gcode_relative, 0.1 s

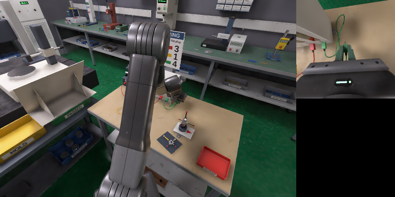R 494 -427 98, 29 -41 -87, -81 -58 0, 12. Base. Camera -88 -29 681, 73 -24 -64, -31 -95 0

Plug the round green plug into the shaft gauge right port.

G91 G1 X10.7 Y20.6 Z0.5 A0.0 B0.0 C0.0 S0.1
